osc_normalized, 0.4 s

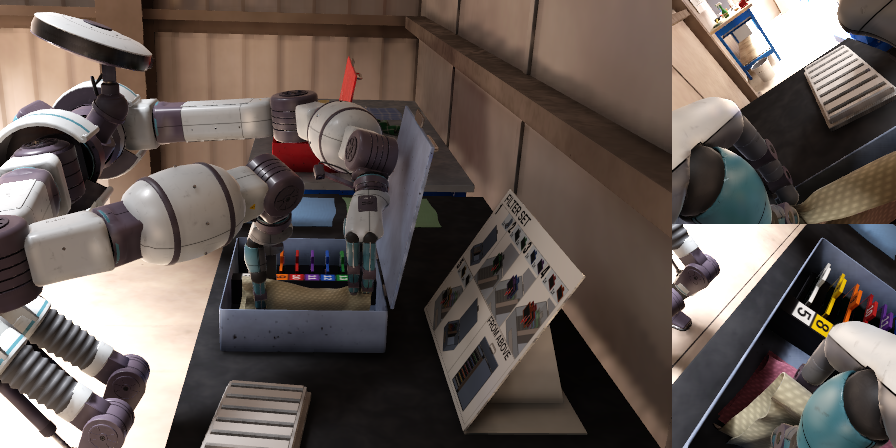R 516 -389 927, -1 -24 -97, -1 97 -24, 0, tips 21 54 150, 27 71 155, 6 67 152. L 692 -399 973, -2 -13 -99, 1 99 -13, 0, tips 21 -51 151, 29 -69 154, 6 -67 152. Base. Camera 593 -1654 1535, 4 94 -34, 100 -3 3

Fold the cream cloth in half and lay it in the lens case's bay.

[-0.002, 0.045, -0.055, -0.020, -0.001, -0.001, 1.00, 0.000, 0.000, 0.000, 0.000, 0.000, 0.000, 0.000, 0.000, 0.000, -0.003, 0.100, -0.065, -0.026, -0.007, 0.001, 1.00, 0.000, 0.000, 0.000, 0.000, 0.000, 0.000, 0.000, 0.000, 0.000, 0.000, 0.000, 0.000]
